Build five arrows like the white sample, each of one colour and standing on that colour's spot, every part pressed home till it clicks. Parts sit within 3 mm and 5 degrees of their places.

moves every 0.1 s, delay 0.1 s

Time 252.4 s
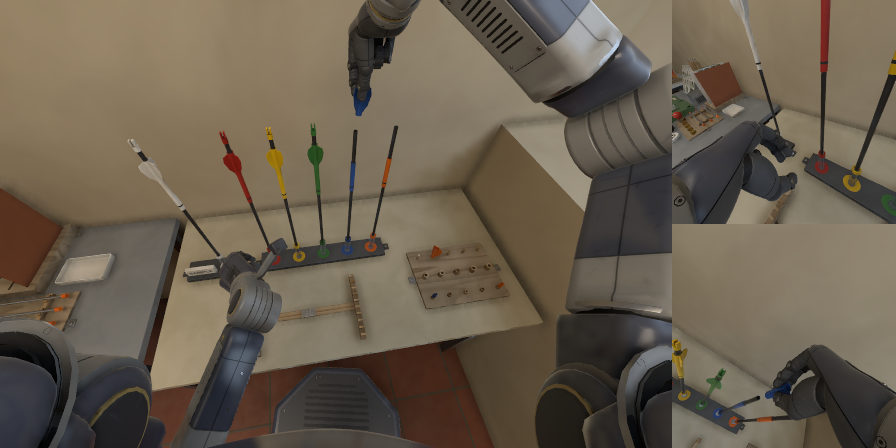C554 R510558368500600500485500599003t515536624i524553626m506556625r490543556l478542551e578541313 L449646326512589545588511454022t516472625i524434625m507435626r490460566l479461560e443629219

hold
hold
R498504497502500499500
R495509495504500497500
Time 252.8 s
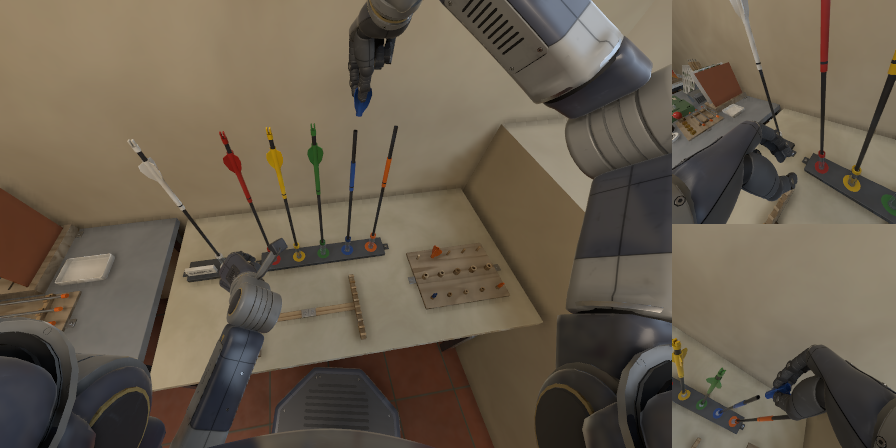C554 R510558368500600500485500599003t515536624i524553626m506556625r490543556l478542551e578541313 L449646326512589545588511454022t516472625i524434625m507435626r490460566l479461560e443629219

R496512495504500497500
R497514496503500499500
R499513498
R500511499
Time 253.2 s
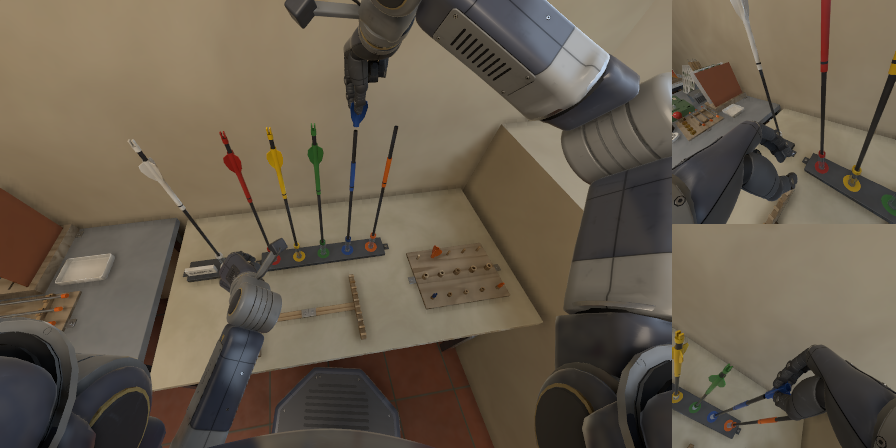C554 R509564367503600505485495599003t515536624i524553626m506556625r490543556l478542551e579544313 L449646326512589545588511454022t516472625i524434625m507435626r490460566l479461560e443629219

R500509499
R500507498
R500504498t500510497i499495498m500493496
hold
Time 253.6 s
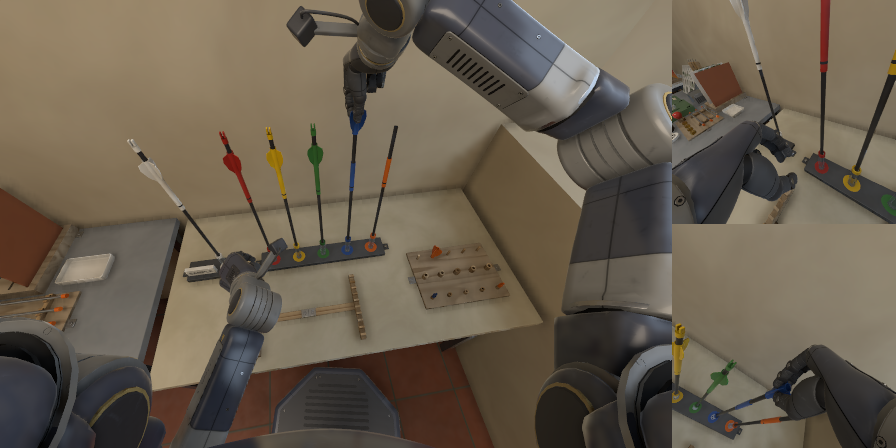C554 R508568366503600505485495599003t515536624i524553626m506556625r490543556l478542551e580546313 L449646326512589545588511454022t516472625i524434625m507435626r490460566l479461560e443629219

hold
Rt500509497i499496498m500495497
R500501499t500510497r500500501e501497499
R500508499t501517494i498493497m499491496l500499501
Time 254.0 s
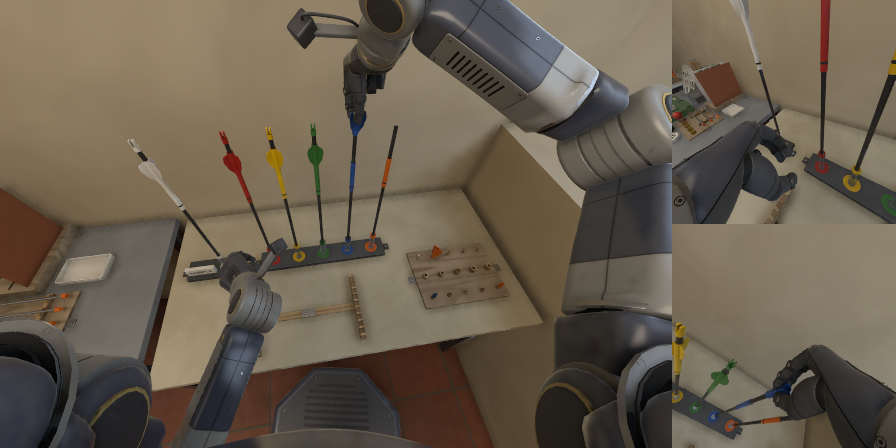C554 R508568367503600505485495599004t515536624i524553625m506556625r490543556l478542551e581546313 L449646326512589545588511454022t516472625i524434625m507435626r490460566l479461560e443629219

R500516498t502522491i498490496m499489494
R500524498500500499500m499488494
R501528498
R500528498t502519492i497493497r500500499l500501499
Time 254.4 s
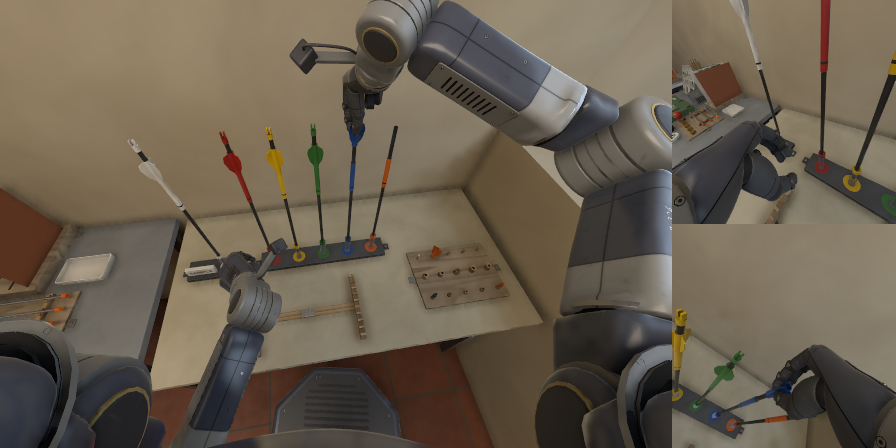C554 R508576366504600505485496599000t515538623i524551624m505556625r490543557l478541552e582549313 L449646326512589545588511454022t516472625i524434625m507435626r490460566l479461560e443629219

R500526497m500487493e505511499
R500521498e504509499
R500516499e501508500
R500515499
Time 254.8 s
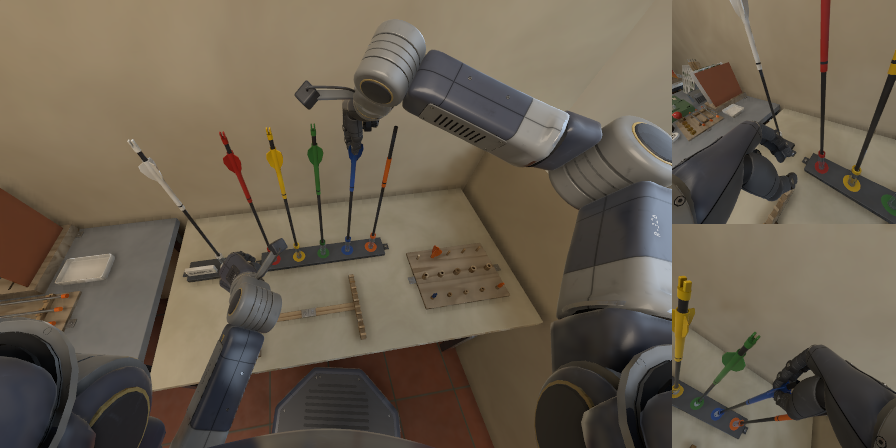C554 R508586366504600506485495599001t515538623i523551625m506557625r490543556l478542551e584555313 L449646326512589545588511454022t516472625i524434625m507435626r490460566l479461560e443629219

R501519498t502522491i498491497m499485493
R501521499t502525489i498491496m499483491
R501521500499500499500t503529486i497488494m499484492
R501517499
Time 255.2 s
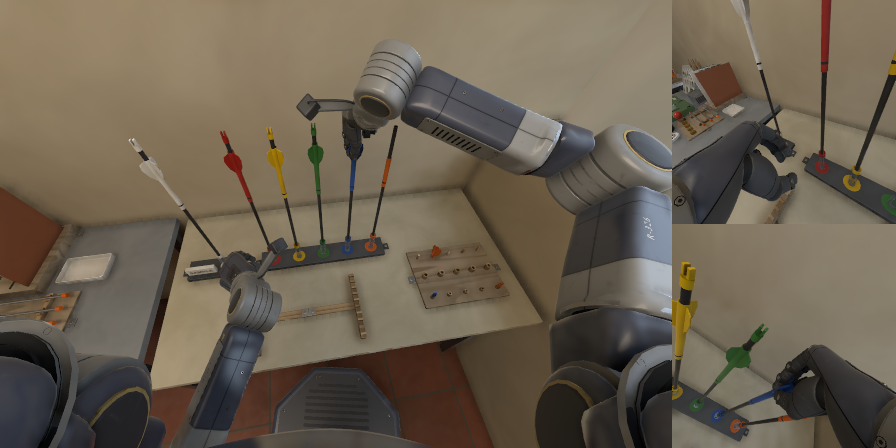C554 R508590367503600507485494599000t516539623i524548624m504556624r490543556l478542551e584558314 L449646326512588545588512454022t516472625i524434625m507435626r490460566l479461560e443629220

Rm502486493
Rt502524488i494491496
hold
R501511499t503529484i492487493m498483491l501500500
